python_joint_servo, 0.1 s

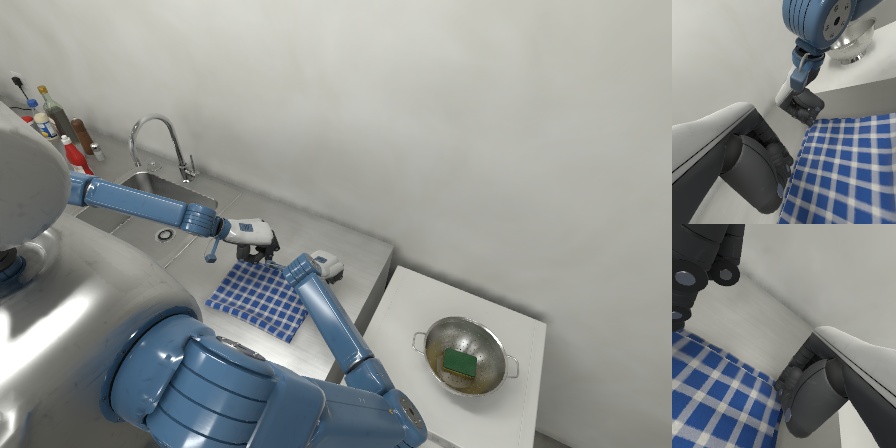R joints 24 30 -57 108 3 -74 61, 645 -81 79, 4 1 -100, 100 0 4, 0, tips 30 62 114, 25 66 176, 9 62 106, -14 57 94, -31 55 85. L joints 53 52 -89 120 24 -39 45, 589 80 166, 12 -13 -98, -70 69 -17, 0, tips 30 -62 114, 24 -68 177, 9 -62 105, -15 -58 94, -31 -55 85. Torso joints 637. Camera -10 -437 1149, 63 29 -72, 45 -89 3
right.servo_j([0.418, 0.518, -0.987, 1.881, 0.049, -1.299, 1.060])
right.gripper.move(0.000)
right.move_thumb(0.030, 0.062, 0.114)
right.move_index(0.025, 0.066, 0.176)
right.move_middle(0.009, 0.062, 0.106)
right.move_ring(-0.014, 0.057, 0.094)
right.move_little(-0.031, 0.055, 0.085)
left.servo_j([0.933, 0.905, -1.554, 2.096, 0.424, -0.672, 0.787])
left.gripper.move(0.000)
left.move_thumb(0.030, -0.062, 0.114)
left.move_index(0.024, -0.068, 0.177)
left.move_middle(0.009, -0.062, 0.105)
left.move_ring(-0.015, -0.058, 0.094)
left.move_little(-0.031, -0.055, 0.085)
torso.move(0.637)

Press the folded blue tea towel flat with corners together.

right.servo_j([0.415, 0.526, -0.984, 1.881, 0.051, -1.294, 1.059])
right.move_thumb(0.030, 0.063, 0.114)
right.move_index(0.025, 0.067, 0.176)
right.move_middle(0.009, 0.061, 0.106)
left.servo_j([0.934, 0.904, -1.554, 2.096, 0.426, -0.673, 0.787])
left.move_thumb(0.031, -0.063, 0.114)
left.move_little(-0.031, -0.055, 0.084)
